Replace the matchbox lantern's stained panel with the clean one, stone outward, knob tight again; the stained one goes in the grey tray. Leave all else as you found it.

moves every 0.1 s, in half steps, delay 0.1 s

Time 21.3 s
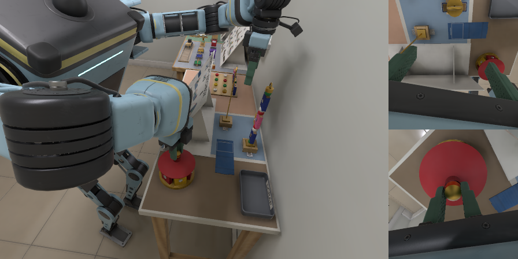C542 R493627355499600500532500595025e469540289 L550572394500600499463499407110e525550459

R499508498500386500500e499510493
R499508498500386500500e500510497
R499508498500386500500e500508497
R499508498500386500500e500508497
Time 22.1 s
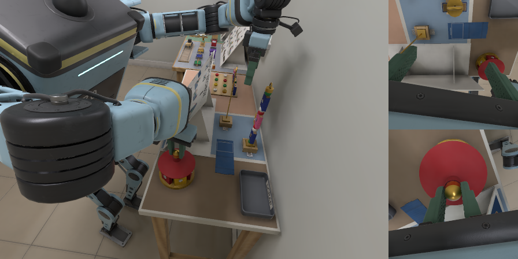C542 R493626355500600500402500519025e468543288 L550572394500600499463499407110e525550459

R500508497500386500500e500510497
R500508497500386500500e501506502
R500508497499386498500e501504502
R500508497499386498500e500510497
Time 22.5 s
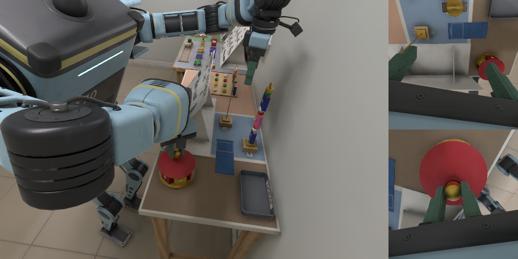C542 R493626355500600500421500438025e468544287 L550572394500600499463499407110e525550459

R500508497499386498500e500510497
R500508497499384498500e501506502
R502508499499384498500e501504502
R502508499500386500500
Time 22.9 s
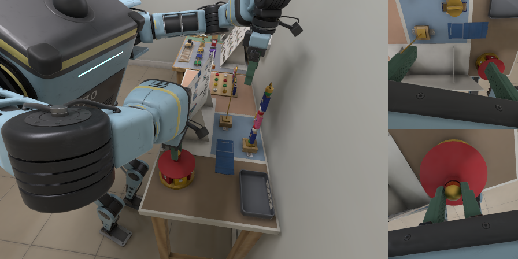C542 R493626355500600500496500400025e468545287 L550571394500600499463499407110e525550459

R500508497500386500500
R500508497499404498500
R502508499499448498500
R502508499498484501500
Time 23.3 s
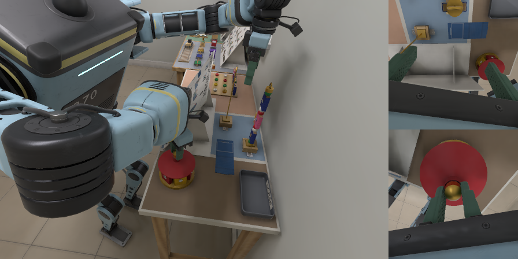C542 R493626355500600501564500423025e468547286 L550572394500600499463499407110e525550459

hold
hold
R502508499500500500511
hold
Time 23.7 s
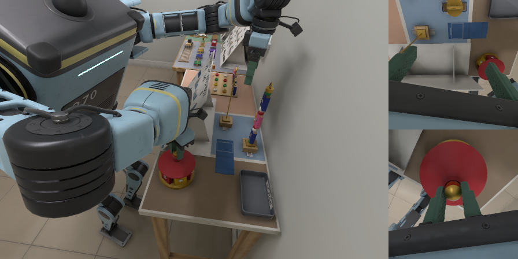C542 R493626355500600500566500425025e468547286 L550572394500600499463499407110e525550459

hold
hold
R498498501499518498500
R498498501500560500500e501492504
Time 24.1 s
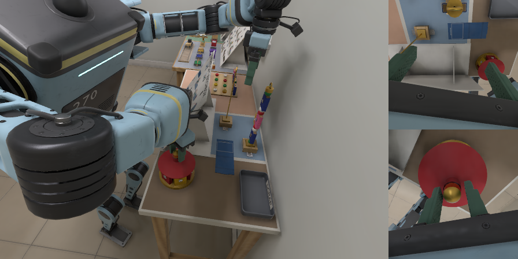C542 R493627355500600500565500424036e468547286 L550572394500600499463499407110e525550459

R500500500500598500500
R502500499500612500500
R499500498500612500500e500490503
R499498498501614502500
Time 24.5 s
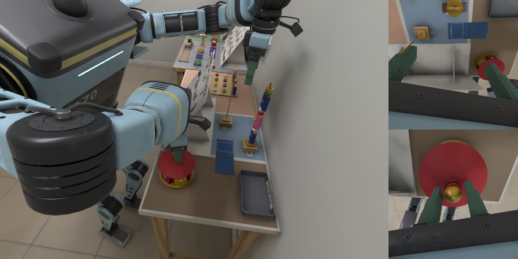C542 R493627355500600500499500400036e469545287 L550572394500600499463499407110e525550459

R500498500501614502500
R500500500500614500500
R500500500500614500500e501492504
R500500500500612500500
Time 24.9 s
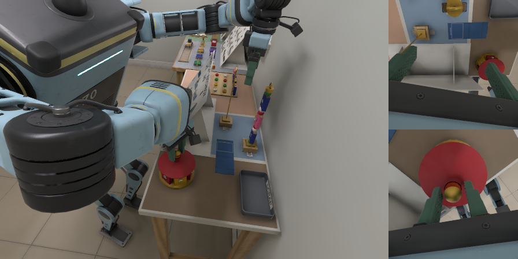C542 R493627355500600500424500435036e468544287 L550572394500600499463499407110e525550459

R500498500500612500500
R500498500500614500500e500490503
R500500500500614500500
R500500500500612500500
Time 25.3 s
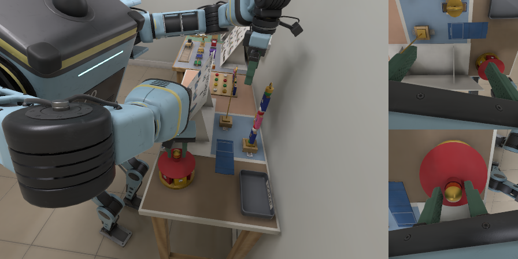C542 R493627355500600500403500525036e469543288 L550572394500600499463499407110e525550459

R500500500500612500500
R500498500502614499500e498488501
R500498500500614500500
R498500501500614500500
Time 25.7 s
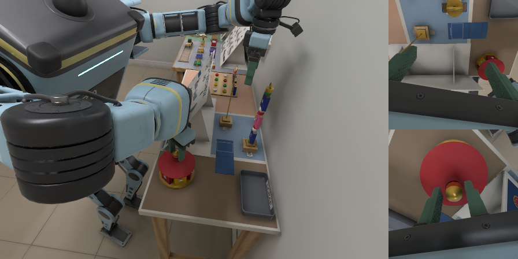C542 R493627355500600500446500584036e468541288 L550572394500600499463499407110e525550459

R500500500500614500500e501492504
R500498500500614500500
R501498502501612502500e499488506
R500500500501612502500
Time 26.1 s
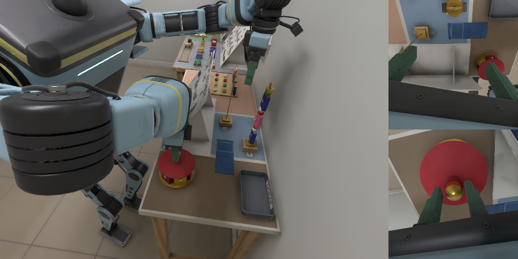C542 R493626355500600500529500596036e468539289 L550572394500600499463499407110e525550459

R500500500500612500500
R500498500500600500464
R500500500500558500500
hold
